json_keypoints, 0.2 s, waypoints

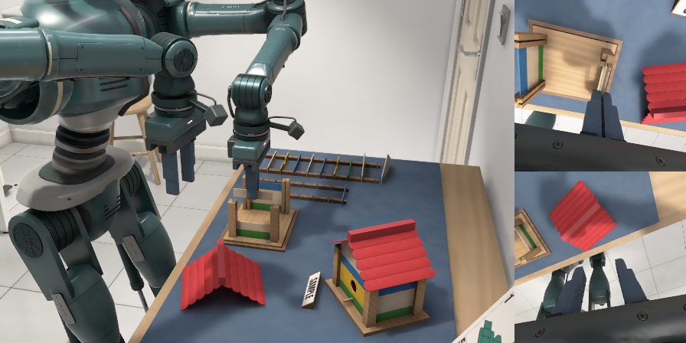R 356 -211 1079, 0 0 -100, 0 -100 0, 40. L 396 -9 967, 0 0 -100, 15 -99 0, 1. Base. Camera 813 -945 1513, -36 82 -44, 92 39 -1
{"right": {"points": [356.5, -210.9, 1199.3, 356.4, -181.1, 1079.3, 356.4, -240.9, 1079.3]}, "left": {"points": [396.2, -9.7, 1086.9, 397.9, -19.6, 966.9, 394.7, 1.0, 966.9]}, "base": [0.0, 0.0, 0.000]}

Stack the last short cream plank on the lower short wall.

{"right": {"points": [356.7, -210.7, 1199.5, 356.6, -180.8, 1079.5, 356.6, -240.6, 1079.5]}, "left": {"points": [396.3, -9.5, 1080.9, 398.0, -19.0, 960.9, 394.7, 0.7, 960.9]}, "base": [-0.1, 0.1, 0.000]}
